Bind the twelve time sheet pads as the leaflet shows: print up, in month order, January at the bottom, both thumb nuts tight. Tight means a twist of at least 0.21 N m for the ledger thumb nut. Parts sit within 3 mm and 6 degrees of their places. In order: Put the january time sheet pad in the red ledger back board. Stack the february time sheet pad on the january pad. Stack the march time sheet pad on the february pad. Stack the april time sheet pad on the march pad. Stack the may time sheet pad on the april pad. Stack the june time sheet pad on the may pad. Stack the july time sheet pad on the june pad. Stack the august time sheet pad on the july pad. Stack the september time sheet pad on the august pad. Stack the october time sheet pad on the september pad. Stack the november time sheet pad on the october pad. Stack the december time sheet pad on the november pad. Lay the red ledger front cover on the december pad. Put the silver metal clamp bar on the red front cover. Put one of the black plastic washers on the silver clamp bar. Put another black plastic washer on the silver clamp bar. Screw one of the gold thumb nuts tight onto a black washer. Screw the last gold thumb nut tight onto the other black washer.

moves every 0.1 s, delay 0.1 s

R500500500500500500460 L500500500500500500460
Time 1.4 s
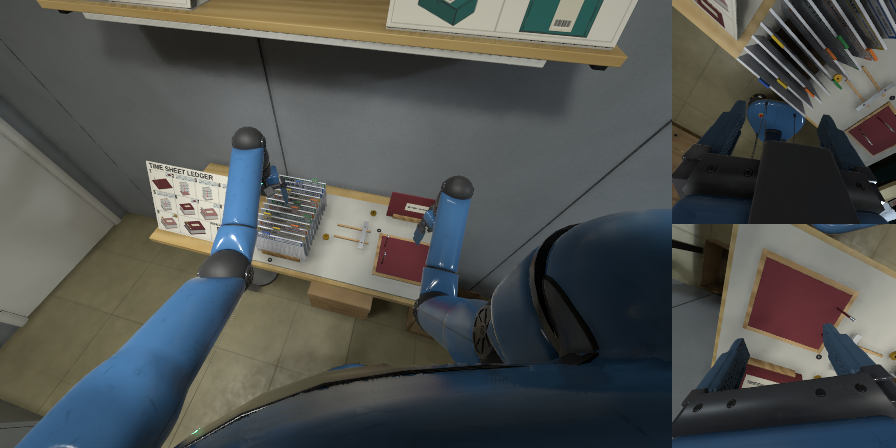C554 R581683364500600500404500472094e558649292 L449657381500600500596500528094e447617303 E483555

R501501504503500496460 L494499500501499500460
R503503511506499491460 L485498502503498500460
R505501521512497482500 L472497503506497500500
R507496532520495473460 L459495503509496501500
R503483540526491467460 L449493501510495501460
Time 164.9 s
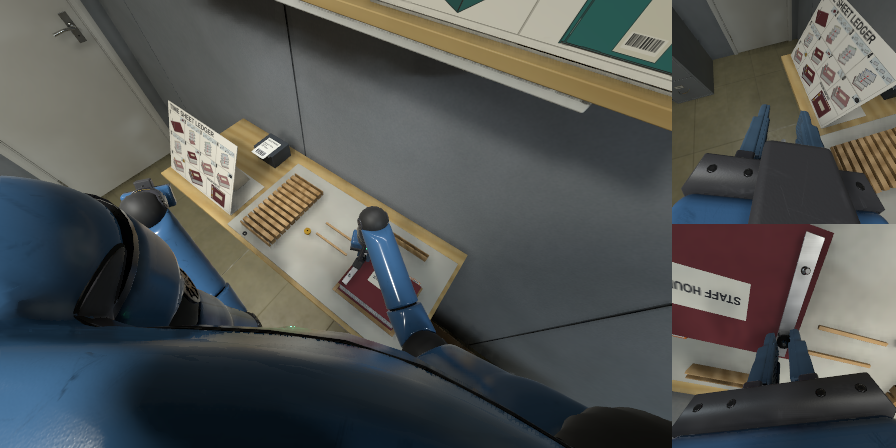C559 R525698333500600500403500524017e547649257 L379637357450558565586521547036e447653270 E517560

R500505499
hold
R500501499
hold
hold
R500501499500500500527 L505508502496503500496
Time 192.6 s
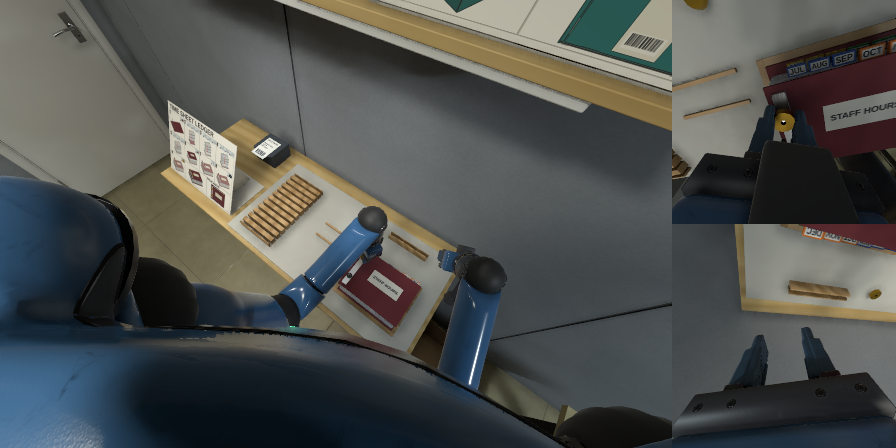C559 R584673322516584551405500530044e552653221 L525698333500600500532500405025e468651278 E517560

L499500499500556500500
L499500499500556500500
L499500499500556500500
L499500499500556500500
L499500500500556500500
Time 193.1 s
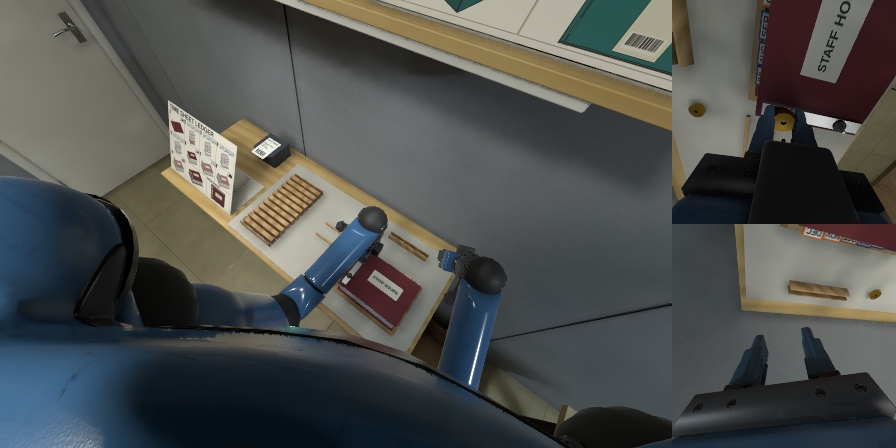C559 R584673322516584551405500530044e552653221 L525698333500600500432500427025e468651278 E517560

L499500500500556500500
L499500500500556500500
L499500500500556500500
L499500500500556500500
L500500500500543500500
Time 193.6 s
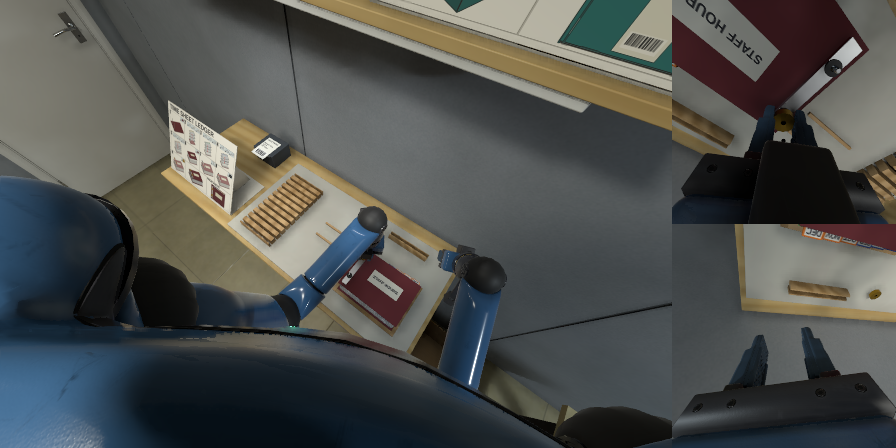C559 R584673322516584551405500530044e552653221 L525698333500600500403500524025e468651278 E517560

L500500500500520500500
L500500500500505500500
hold
hold
L500500500500500500510
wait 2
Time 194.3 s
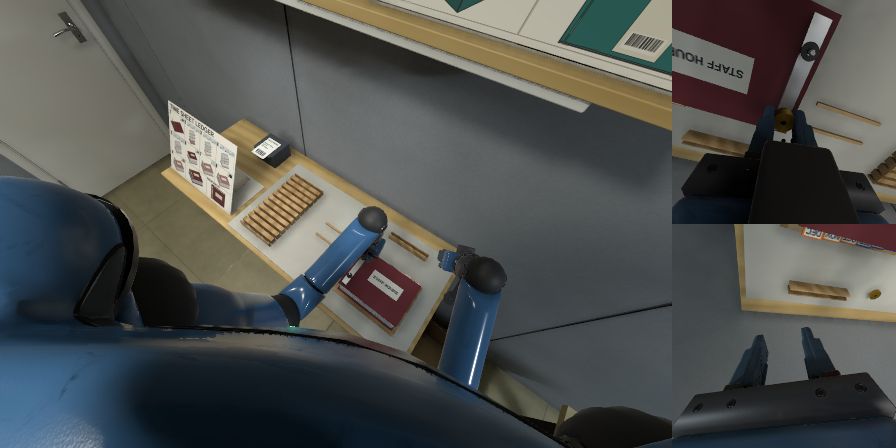C559 R584673322516584551405500530044e552653221 L525698333500600500414500551025e468651278 E517560

hold
hold
hold
L500499500500487500500
L500499500500465500500
L500500500500450500500
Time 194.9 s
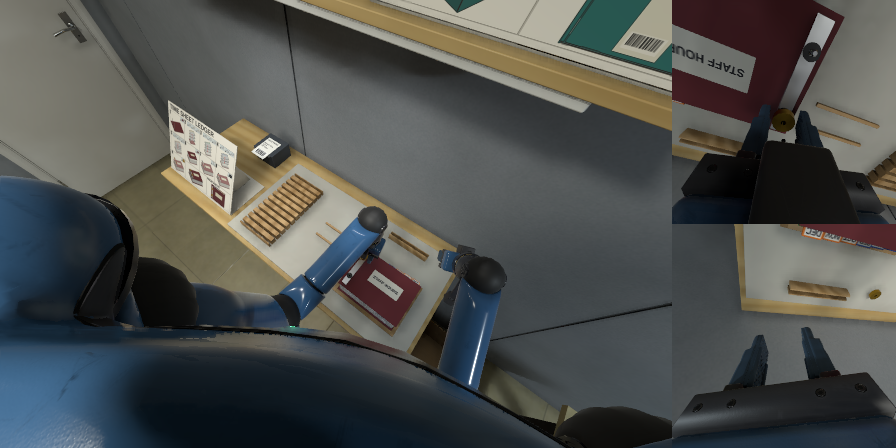C559 R584673322516584551405500530044e552653221 L525698333500600500410500544035e468651278 E517560

L500500499500445500500
L499500499500444500500
L500499500500444500500
L500499500500444500500
L500500500500444500500
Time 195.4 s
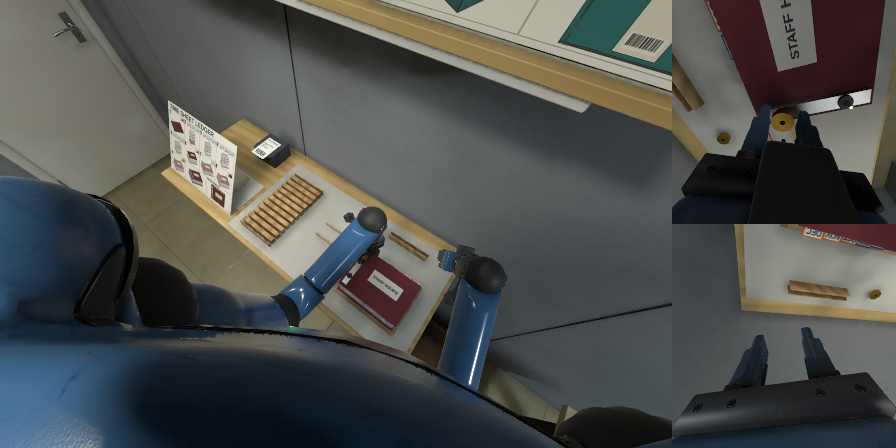C559 R584673322516584551405500530044e552653221 L525698333500600500416500446035e468651278 E517560

L500500500500444500500
L500500500500444500500
L500500500500444500500
L500500500500444500500
L500500500499444500500
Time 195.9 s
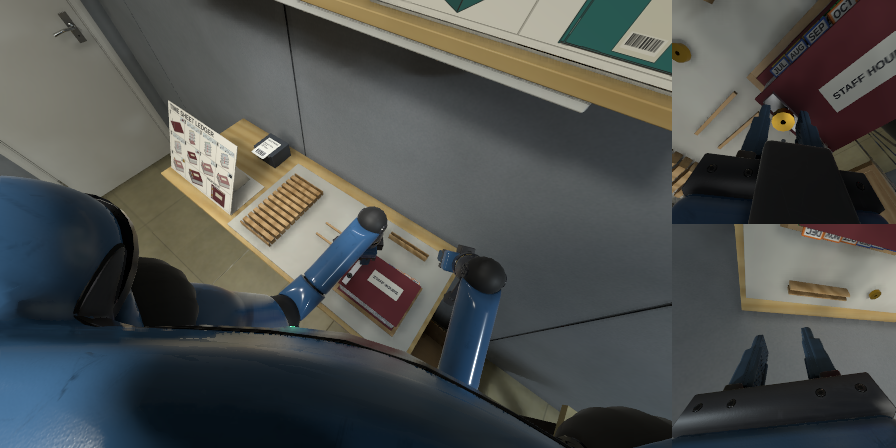C559 R584673322516584551405500530044e552653221 L525698333500600500506500400035e468651278 E517560

L500499500499444500500
L500499500500444500500
L500500500500444500500
L500500499500444500500
L500500500500444500500
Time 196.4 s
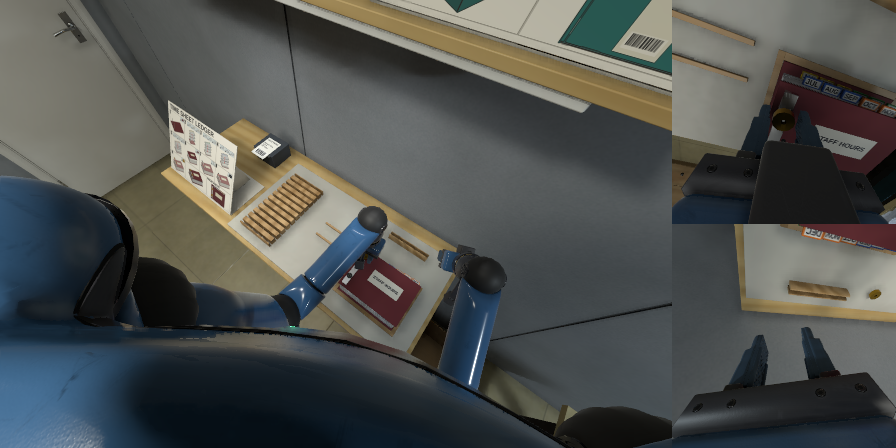C559 R584673322516584551405500530044e552653221 L525698333500600500591500457035e468651278 E517560

L499500500500444500500
L500500500500444500500
L500500500500444500500
L500499500500444500500
L500499500500444500500
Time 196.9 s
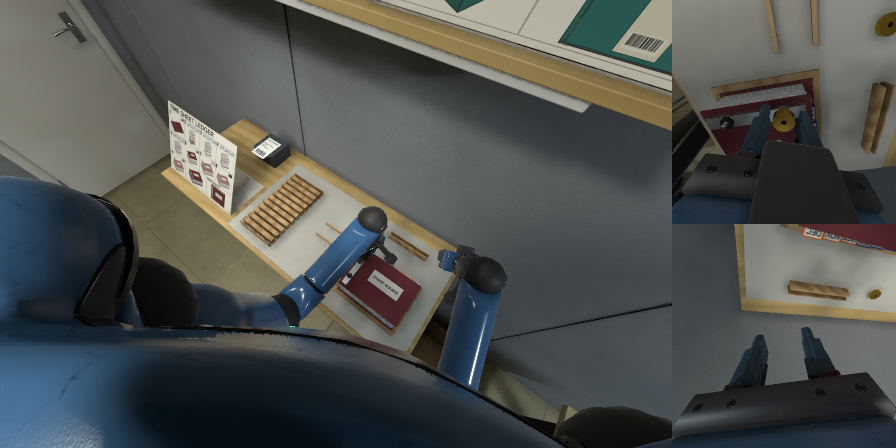C559 R584673322516584551405500530044e552653221 L525698333500600500581500559035e468651278 E517560

L500500500500444500500
L500500499500444500500
L500500499500444500500
L500500500500457500500
L500500500500480500500
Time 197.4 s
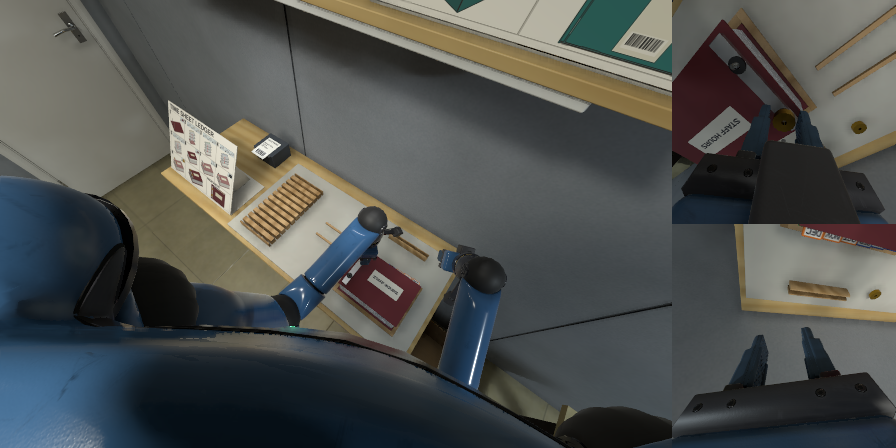C559 R584673322516584551405500530044e552653221 L525698333500600500487500599035e468651278 E517560

hold
hold
L500499500500500500465
hold
hold
hold
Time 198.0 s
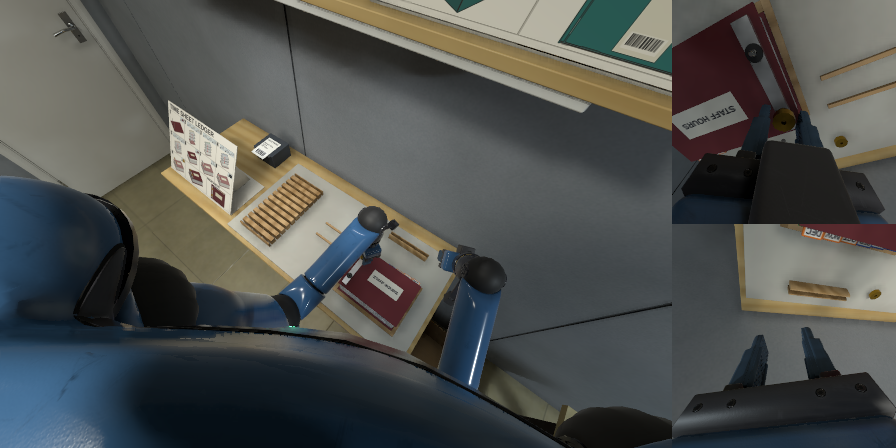C559 R584673322516584551405500530044e552653221 L525698333500600500470500595035e468651278 E517560

hold
hold
L500500499500504500500
L500500499500524500500
L500500499500545500500
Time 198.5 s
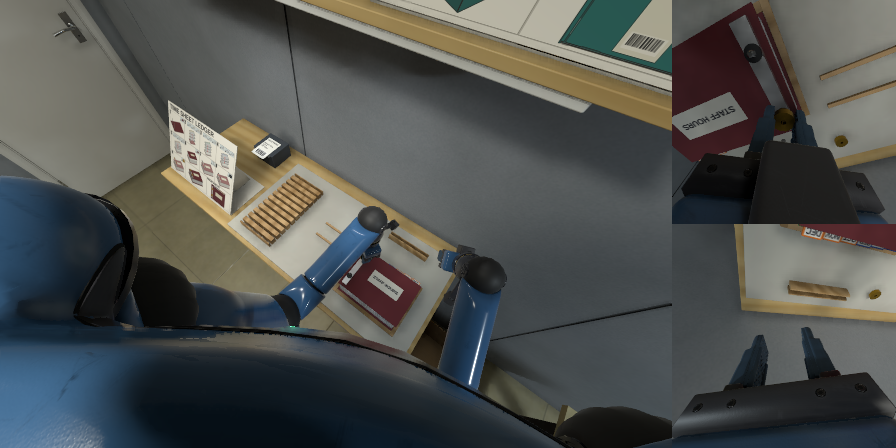C559 R584673322516584551405500530044e552653221 L525698333500600500472500596025e468651278 E517560

L500500499500554500500
L500500499500556500500
L500500499500556500500
L500500499500556500500
L500500499500556500500
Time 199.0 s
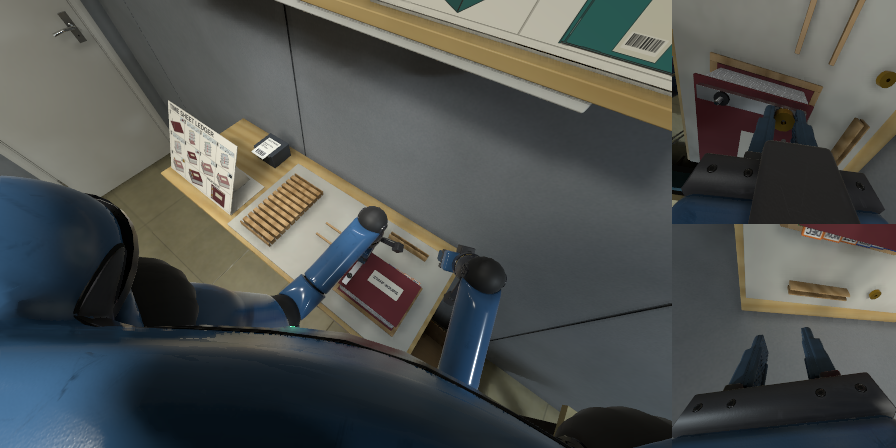C559 R584673322516584551405500530044e552653221 L525698333500600500563500577025e468651278 E517560

L500500499500556500500
L500500499500556500500
L500500499500556500500
L500500499500556500500
L500500499500556500500
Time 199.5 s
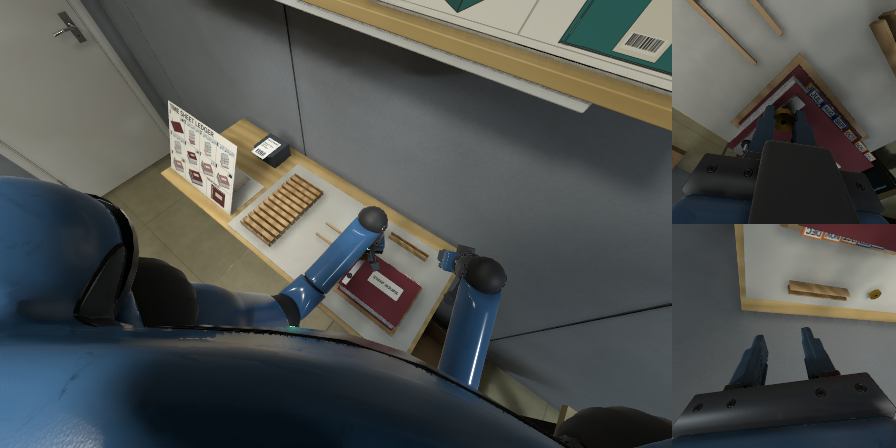C559 R584673322516584551405500530044e552653221 L525698333500600500598500482025e468651278 E517560

L499500499500556500500
L499500499500556500500
L499500499500556500500
L499500499500556500500
L499500499500556500500
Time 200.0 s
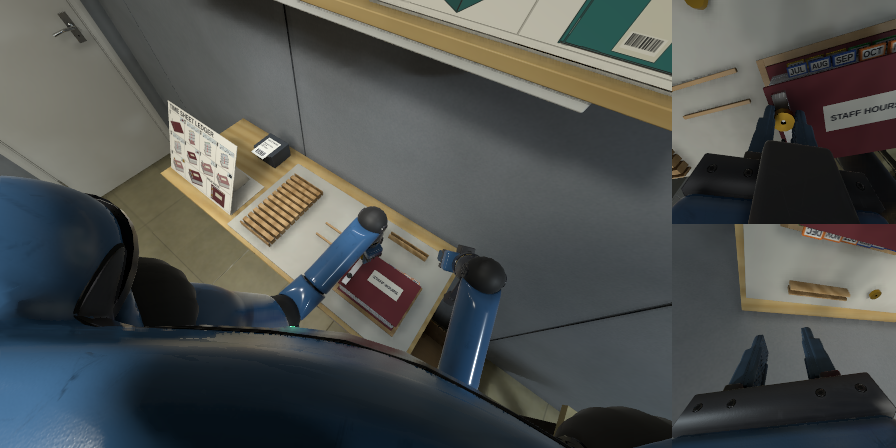C559 R584673322516584551405500530044e552653221 L525698333500600500532500405025e468651278 E517560

L499500499500556500500
L499500499500556500500
L499500499500556500500
L499500499500556500500
L499500500500556500500
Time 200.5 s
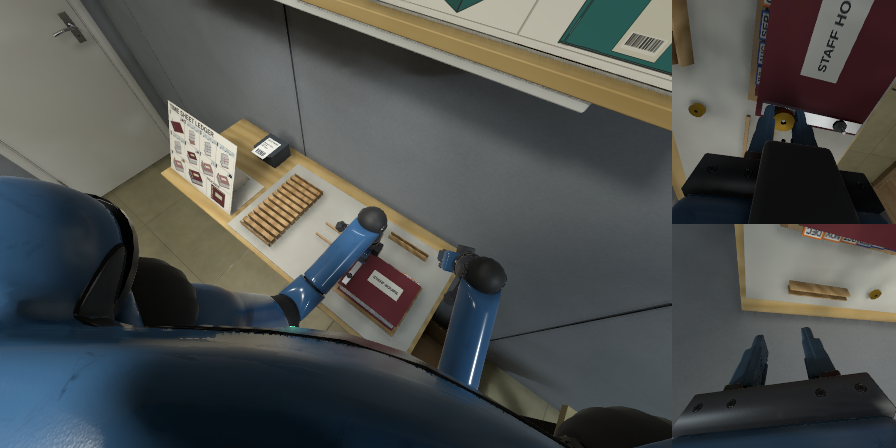C559 R584673322516584551405500530044e552653221 L525698333500600500432500426025e468651278 E517560

L499500500500556500500
L499500500500556500500
L500500500500556500500
L500500500500552500500
L500500500500533500500
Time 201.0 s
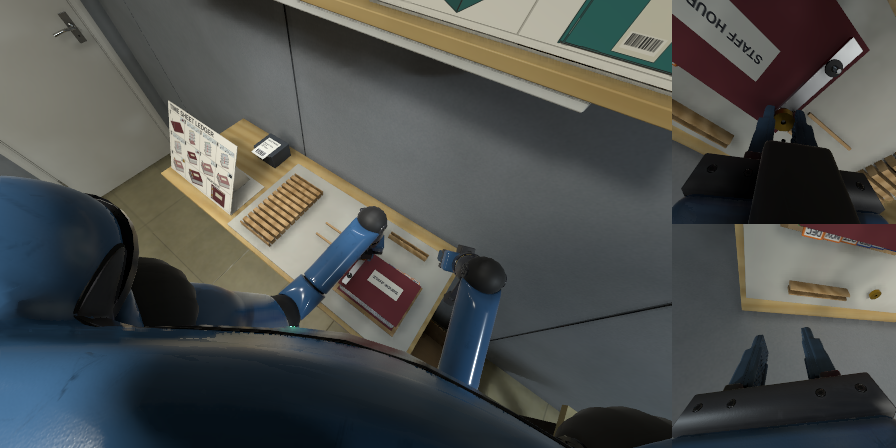C559 R584673322516584551405500530044e552653221 L525698333500600500403500524025e468651278 E517560

hold
L500500500500502500500
hold
hold
L500500500500500500510
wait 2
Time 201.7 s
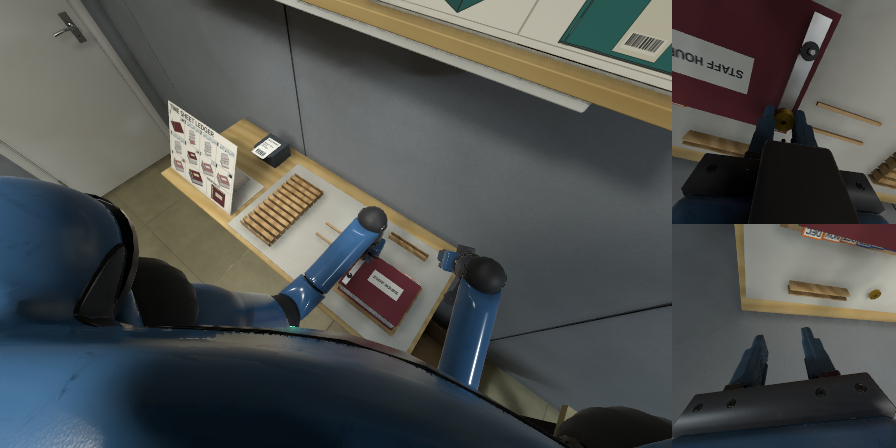C559 R584673322516584551405500530044e552653221 L525698333500600500414500551025e468651278 E517560

hold
hold
hold
L500500499500496500500
L500500499500476500500
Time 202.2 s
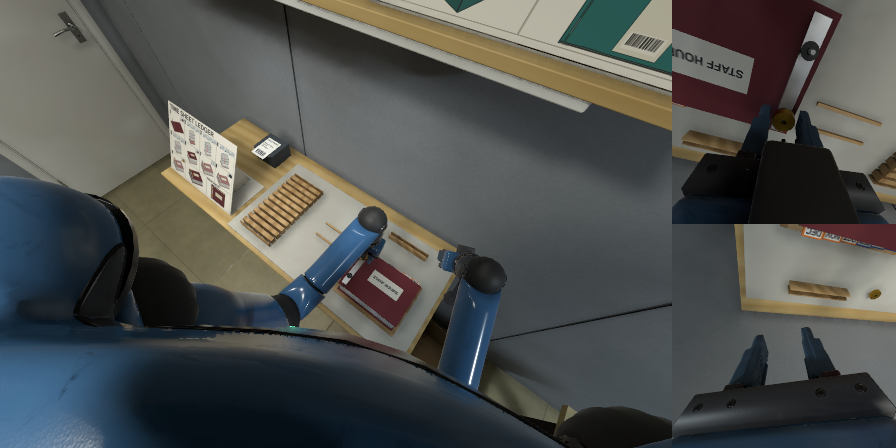C559 R584673322516584551405500530044e552653221 L525698333500600500413500550035e468651278 E517560

L500500500500455500500
L500499500500446500500
L500499500500444500500
L499500500500444500500
L499500500500444500500
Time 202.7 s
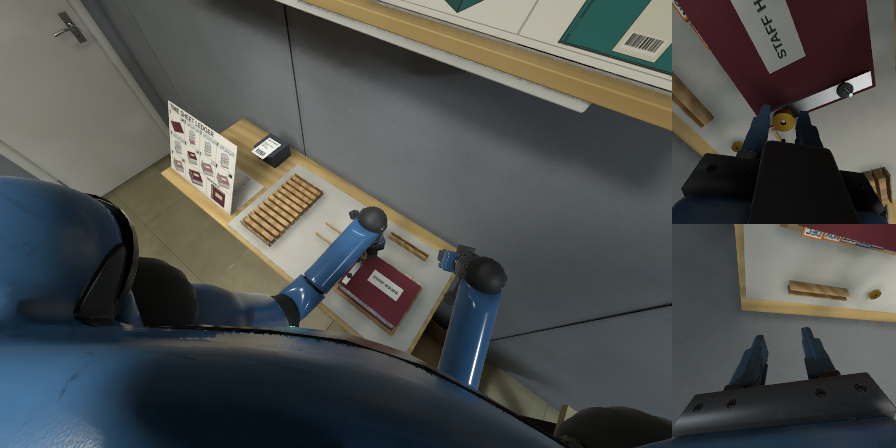C559 R584673322516584551405500530044e552653221 L525698333500600500406500465035e468651278 E517560

L500500500500444500500
L500500500500444500500
L500500500500444500500
L500499500500444500500
L500499500499444500500
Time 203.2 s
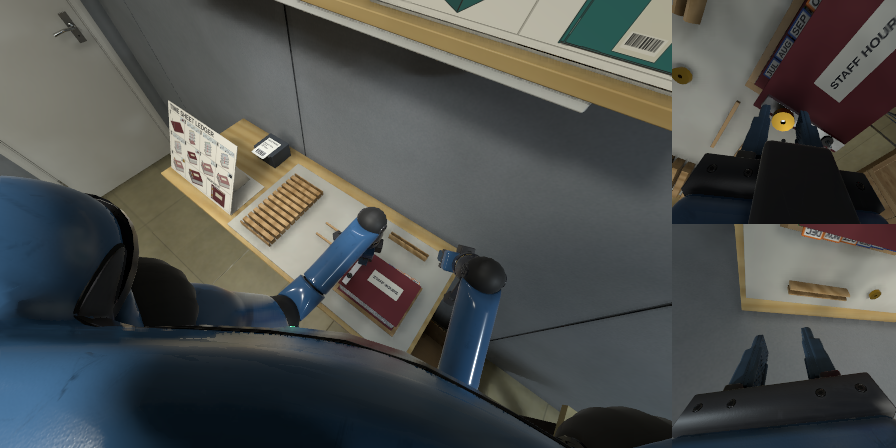C559 R584673322516584551405500530044e552653221 L524698333500600500485500401035e468651278 E517560

L500500500499444500500
L500500500500444500500
L500500500500444500500
L500500499500445500500
L500500500500445500500
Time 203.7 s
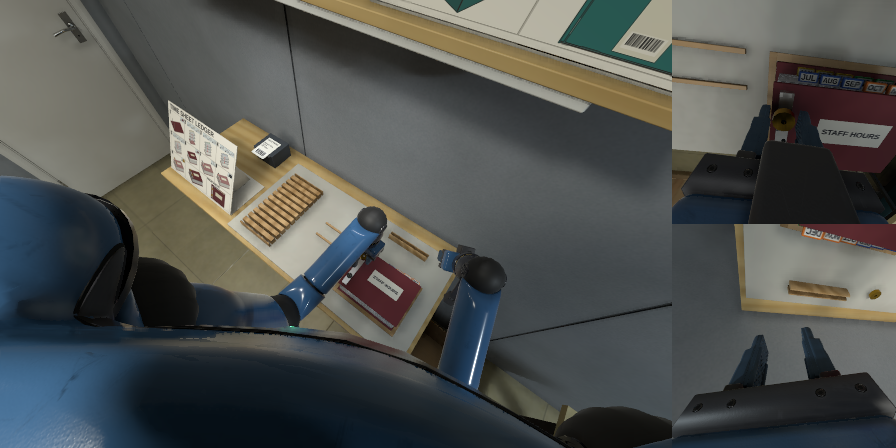C559 R584673322516584551405500530044e552653221 L525698333500600500580500439035e468651278 E517560

L500499500500444500500
L500499500500444500500
L500500500500444500500
L500500500500444500500
L500500500500444500500
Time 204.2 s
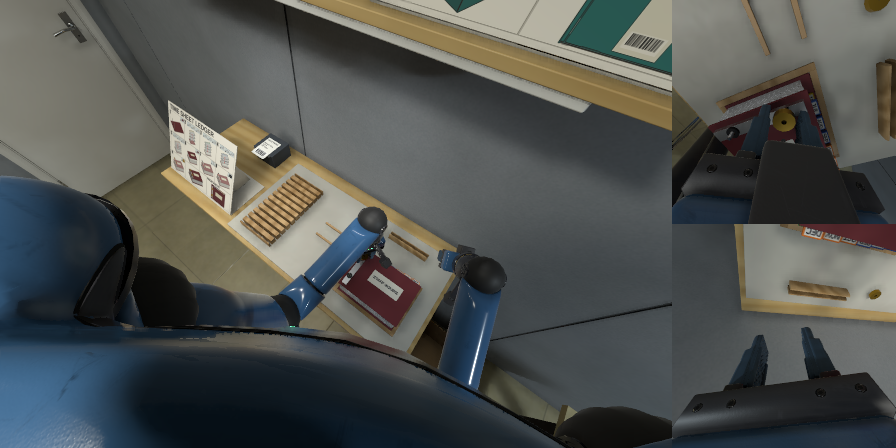C559 R584673322516584551405500530044e552653221 L525698333500600500592500540035e468651278 E517560

L500500500500444500500
L500500500500444500500
L500499500500444500500
L500499499500444500500
L500500499500448500500
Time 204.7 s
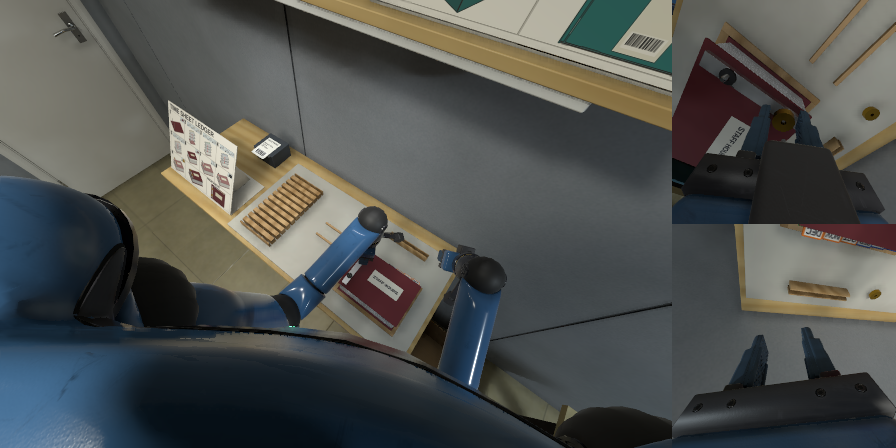C559 R584673322516584551405500530044e552653221 L525698333500600500509500600035e468651278 E517560

L500500500500468500500
hold
hold
L500500500500500500500
hold
L500500499500500500465
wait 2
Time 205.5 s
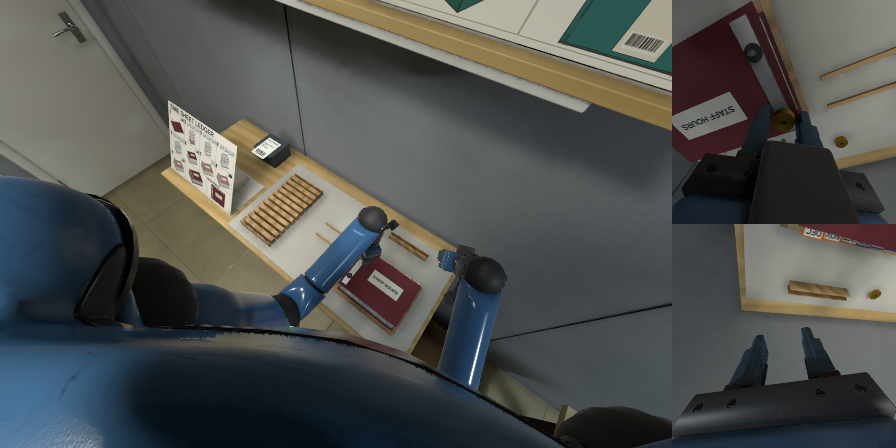C559 R584673322516584551405500530044e552653221 L525698333500600500470500595035e468651278 E517560

hold
hold
hold
L500500500500504500500
L500500500500524499500
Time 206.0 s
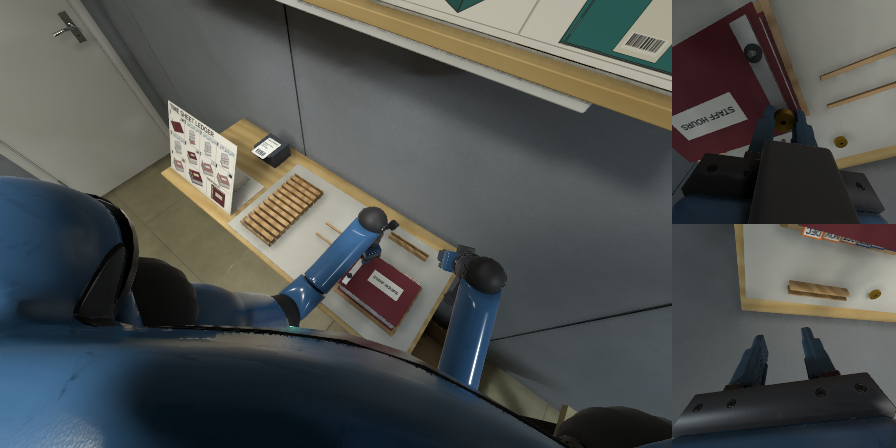C559 R584673322516584551405500530044e552653221 L525698333500600500470500595025e468651278 E517560

L500500500500545499500
L500500499500554500500
L500500499500555500500
L500500499500556500500
L500500499500556500500
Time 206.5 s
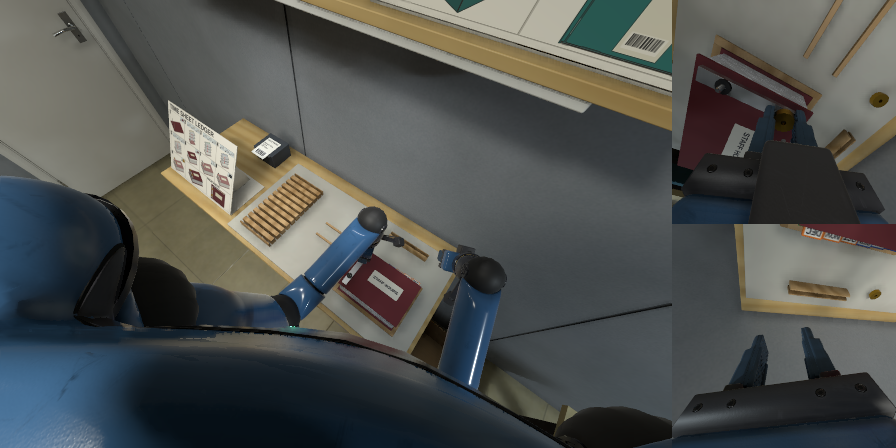C559 R584673322516584551405500530044e552653221 L525698333500600500545500589025e468651278 E517560

L500500499500556500500
L500500499500556500500
L500500499500556500500
L500500499500556500500
L500500499500556500500
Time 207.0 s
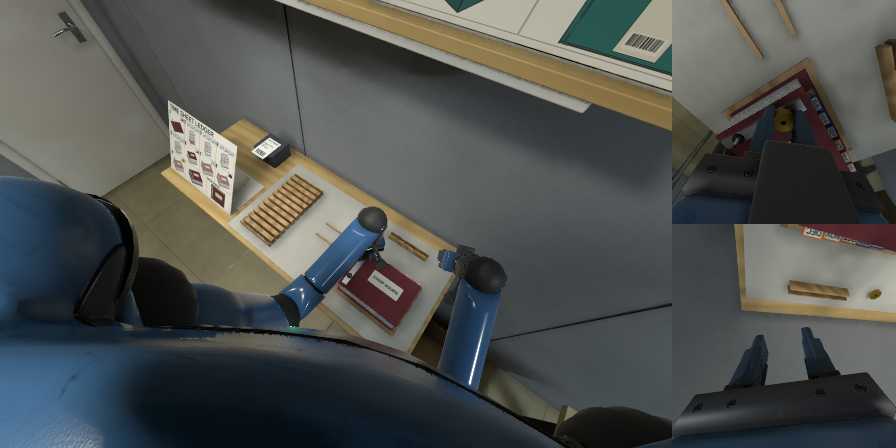C559 R584673322516584551405500530044e552653221 L525698333500600500600500503025e468651278 E517560

L500500499500556500500
L499500499500556500500
L499500499500556500500
L499500499500556500500
L499500499500556500500
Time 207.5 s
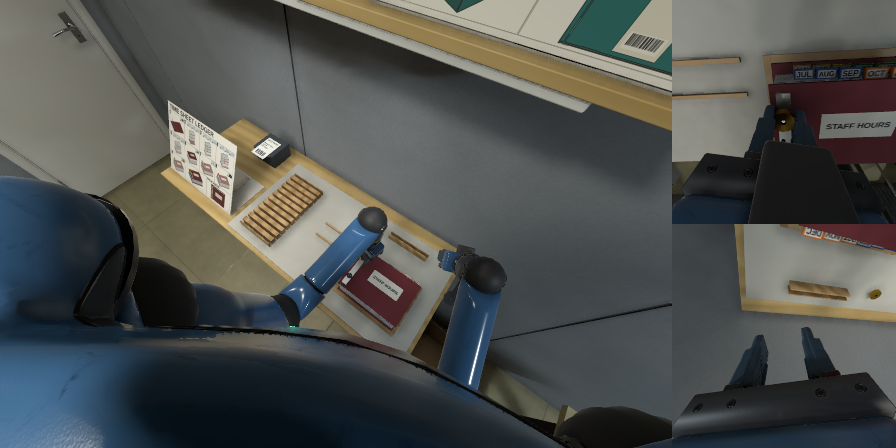C559 R584673322516584551405500530044e552653221 L525698333500600500551500414025e468651278 E517560

L499500499500556500500
L499500499500556500500
L499500499500556500500
L499500500500556500500
L499500500500557500500
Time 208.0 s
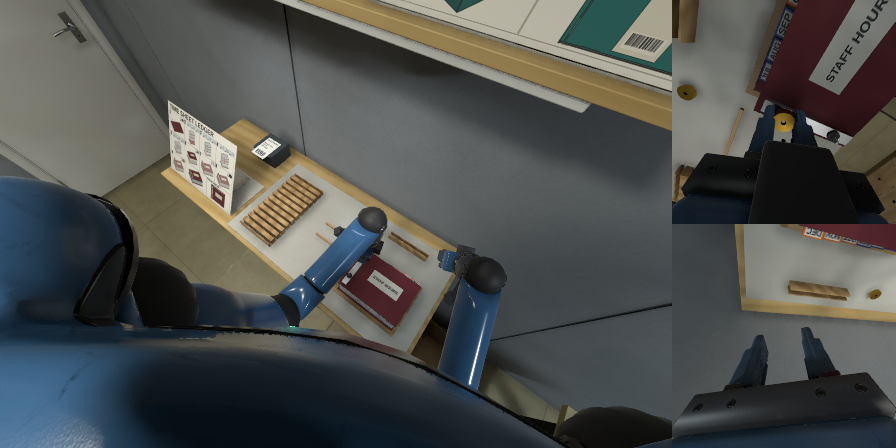C559 R584673322516584551405500530044e552653221 L525698333500600500450500414025e468651278 E517560

L499500500500556500500
L499500500500556500500
L499500500500557500500
L500500500500556500500
L500500500500552500500
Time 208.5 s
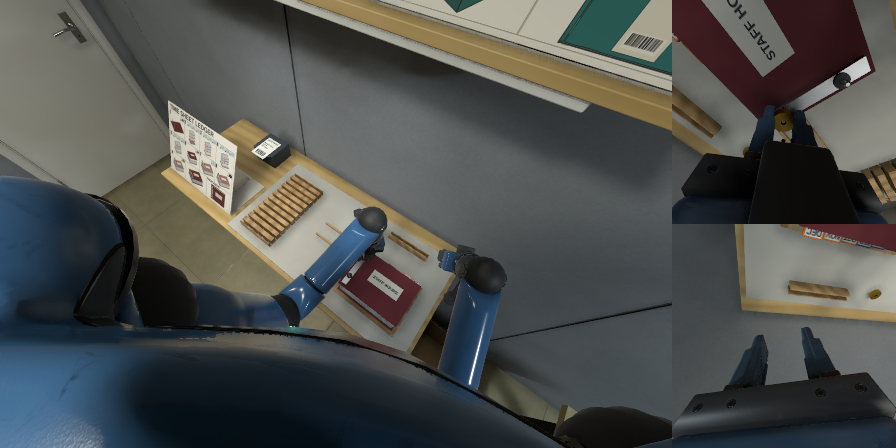C559 R584673322516584551405500530044e552653221 L524698333500600500400500503025e468651278 E517560

L500500500500533500500
L500500500500512500500
hold
hold
L500500500500500500510
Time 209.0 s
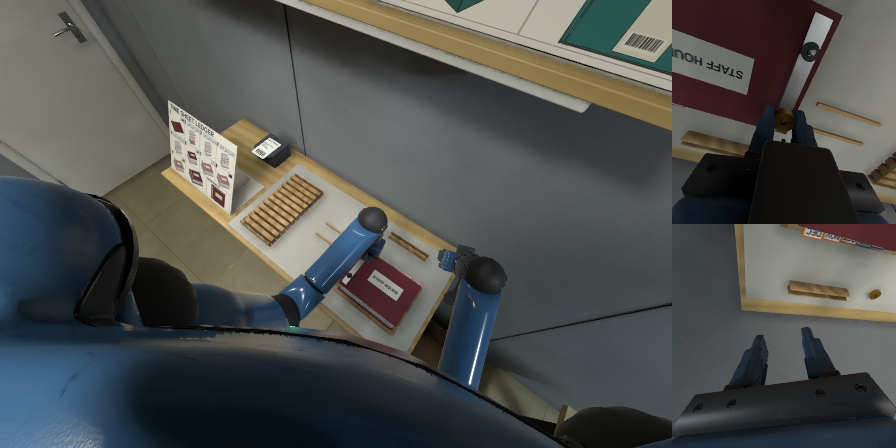C559 R584673322516584551405500530044e552653221 L525698333500600500414500551025e468651278 E517560

hold
hold
hold
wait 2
L500499500500496500500
L500499500500478500500
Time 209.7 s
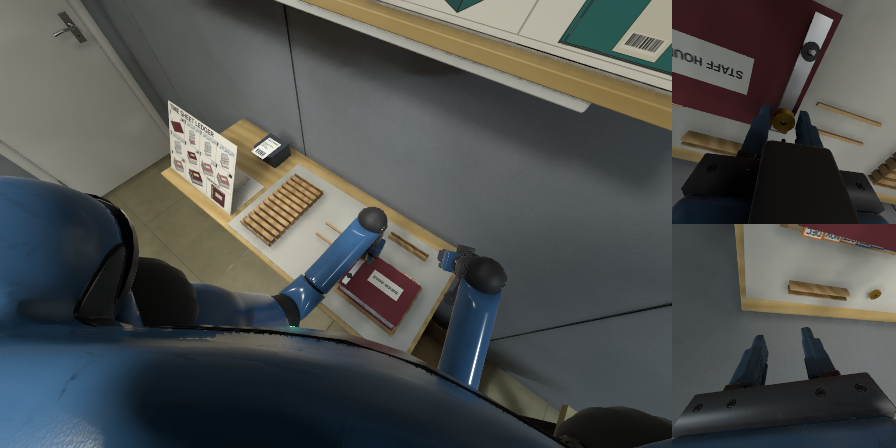C559 R584673322516584551405500530044e552653221 L525698333500600500414500551035e468651278 E517560

L500499500500458500500
L500500500500449500500
L500500500500448500500
L499500499500448500500
L499500499500448500500
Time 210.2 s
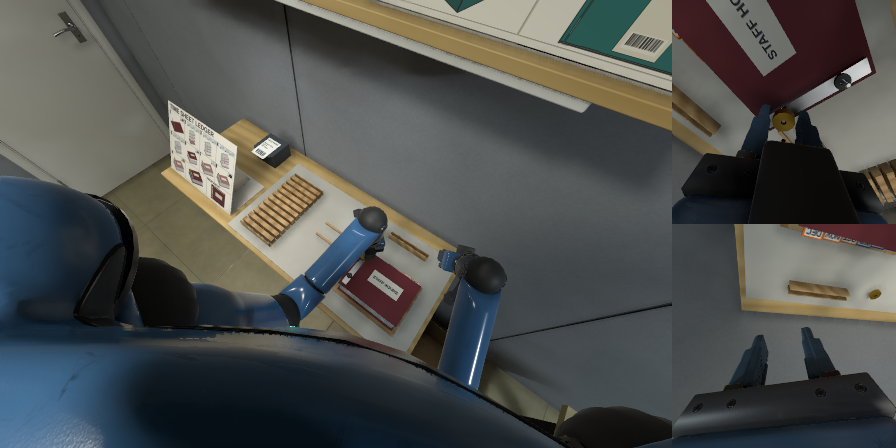C559 R584673322516584551405500530044e552653221 L525698333500600500402500480035e468651278 E517560

L500500500500448500500
L500500500500448500500
L500499500500448500500
L500499500500448500500
L500500500500448500500
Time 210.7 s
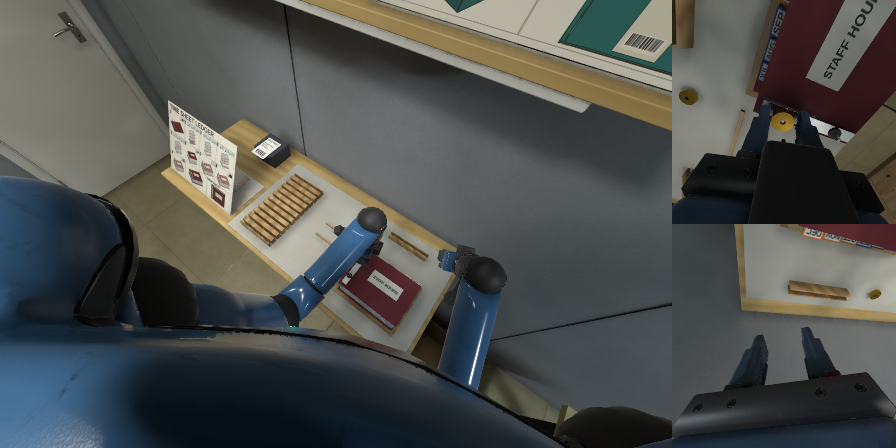C559 R584673322516584551405500530044e552653221 L524698333500600500463500407035e468651278 E517560

L500500500500447500500
L500500500500447500500
L500500500500448500500
L500500500499448500500
L500499500499452500500
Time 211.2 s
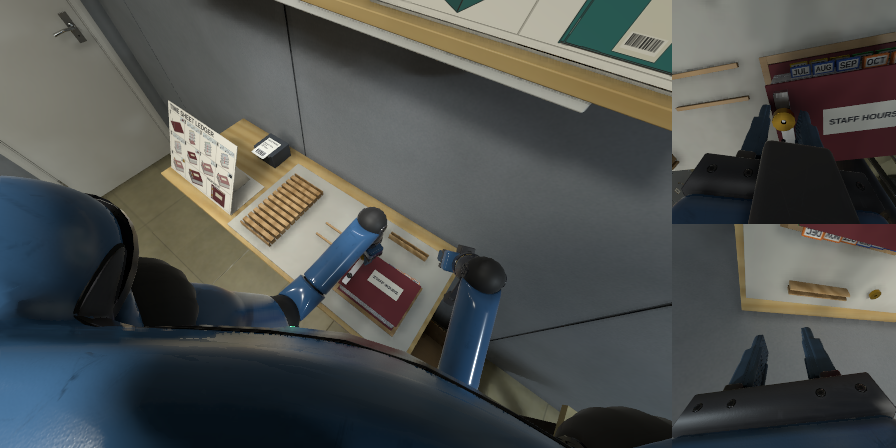C559 R584673322516584551405500530044e552653221 L524698333500600500559500419035e468651278 E517560

L500499500500470500500
hold
L500500499500498500500
hold
hold
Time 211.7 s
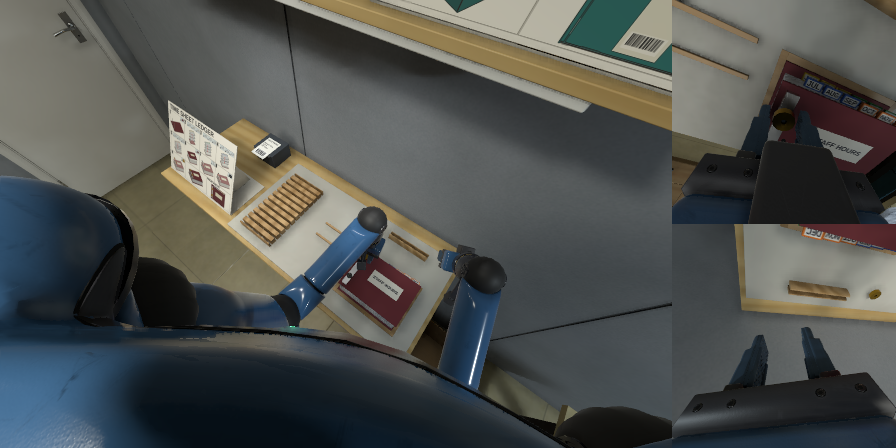C559 R584673322516584551405500530044e552653221 L525698333500600500589500454035e468651278 E517560

L500500500500501500465
hold
hold
hold
hold
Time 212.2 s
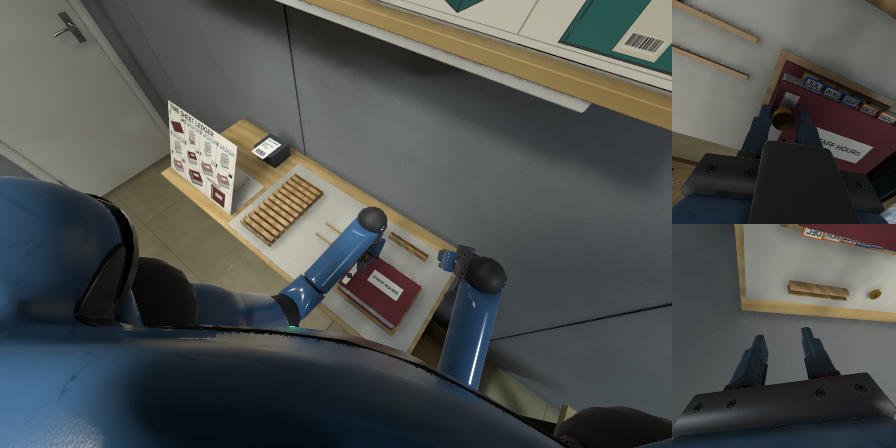C559 R584673322516584551405500530044e552653221 L525698333500600500589500454028e468651278 E517560

hold
L500500500500503500500
L500500500500519500500
L500500500500536500500
L500500500500544500500
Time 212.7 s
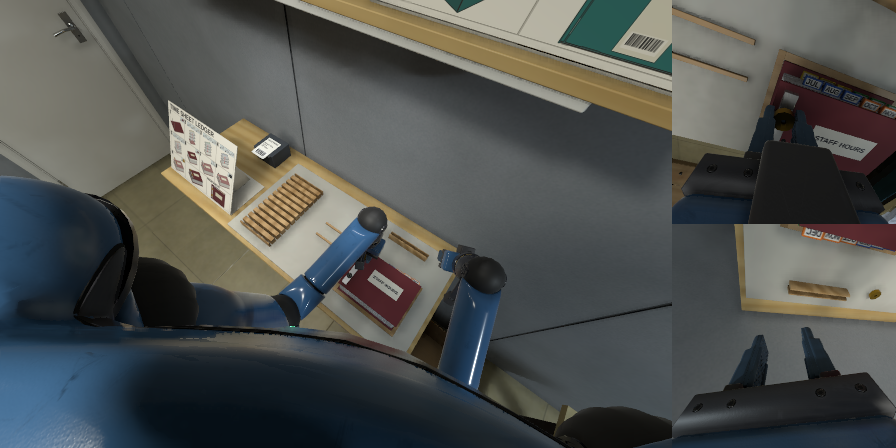C559 R584673322516584551405500530044e552653221 L525698333500600500582500443025e468651278 E517560

L500500500500546500500
L500500500500546500500
L500500500500546500500
L500500500500546500500
L500500500500546499500
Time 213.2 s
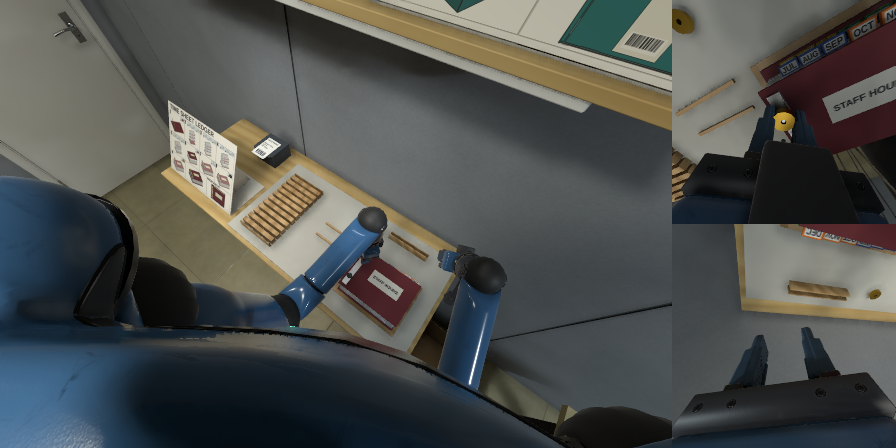C559 R584673322516584551405500530044e552653221 L525698333500600500512500401025e468651278 E517560

L500500499500545499500
L500500499500544500500
L500500499500534500500
L500500499500523500500
L500500499500514500500
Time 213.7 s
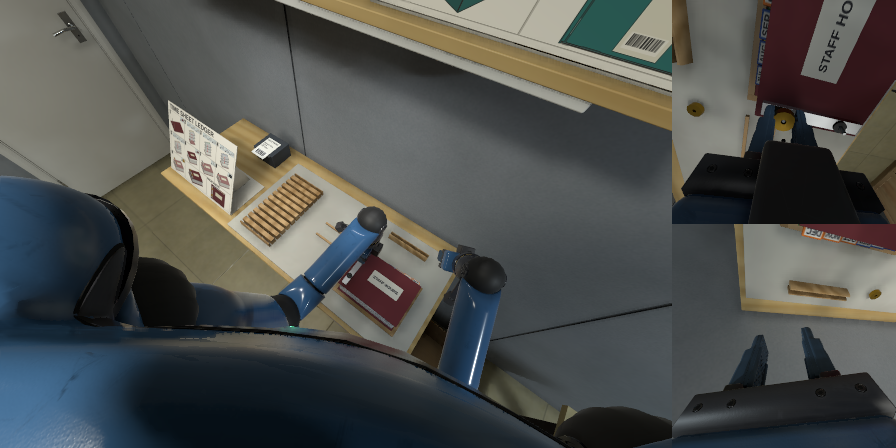C559 R584673322516584551405500530044e552653221 L525698333500600500438500422025e468651278 E517560

L500500499500509500500
L500500499500507500500
L500500499500506500500
L500500499500506500500
L500500499500506500500
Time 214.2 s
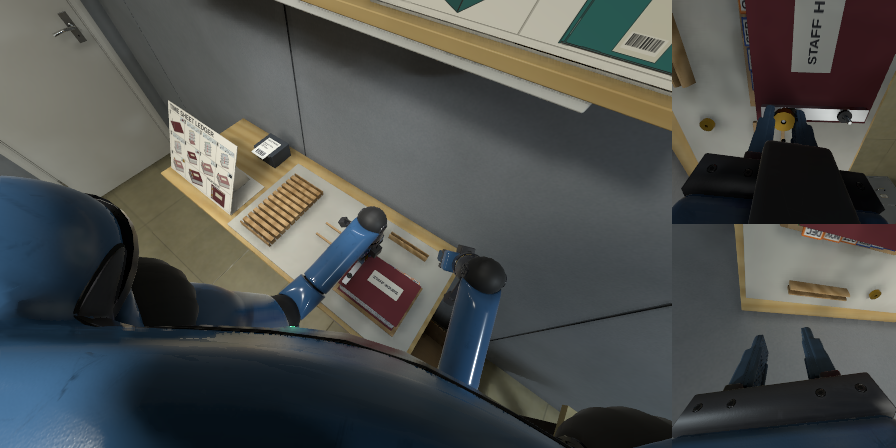C559 R584673322516584551405500530044e552653221 L525698333500600500425500434025e468651278 E517560

L500500499500506500500
L500500499500507500500
L500500499500507500500
L500500499500506500500
L500500499500506500500
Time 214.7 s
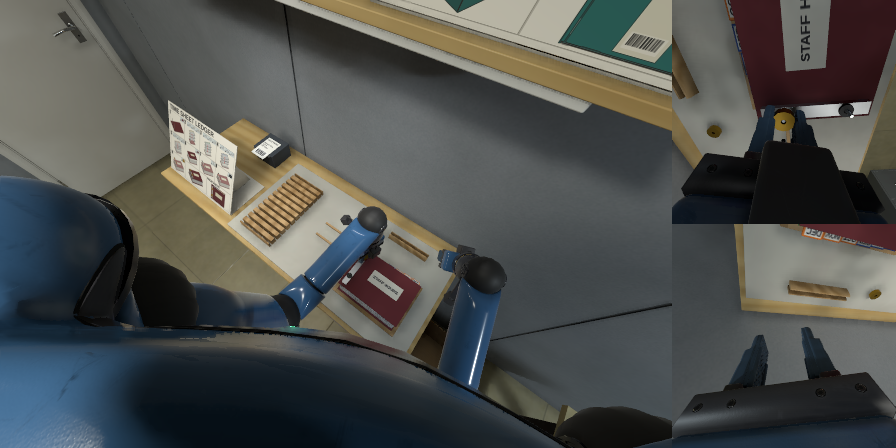C559 R584673322516584551405500530044e552653221 L525698333500600500417500444025e468651278 E517560

L500500499500506500500
L500500499500506500500
L500500499500507500500
L500500499500507500500
L500500499500506500500
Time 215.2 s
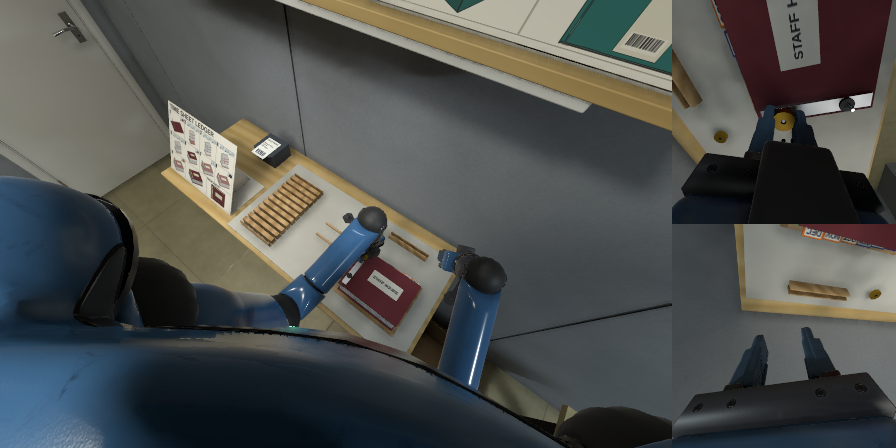C559 R584673322516584551405500530044e552653221 L525698333500600500412500453025e468651278 E517560

L500500499500506500500
L500500499500507500500
L500500499500511500500
L500500499500515500500
L500500499500513500500
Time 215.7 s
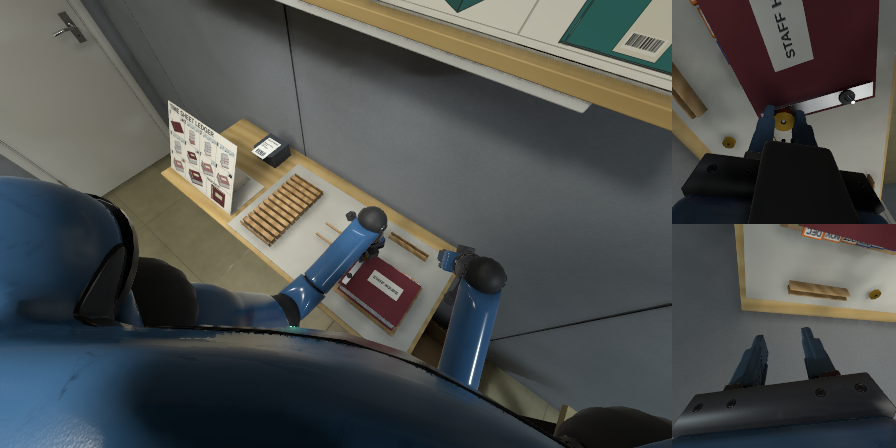C559 R584673322516584551405500530044e552653221 L525698333500600500406500466025e468651278 E517560

L500500499500509500500
L500500499500507500500
L500500499500507500500
L500500499500507500500
L500500499500506500500
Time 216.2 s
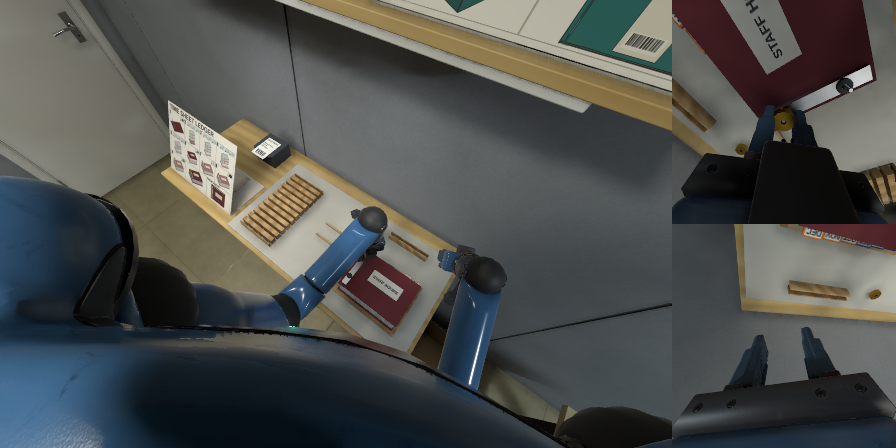C559 R584673322516584551405500530044e552653221 L525698333500600500401500483025e468651278 E517560

L500500499500506500500
L500500499500506500500
L500500499500507500500
L500500499500507499500
L500500499500506499500
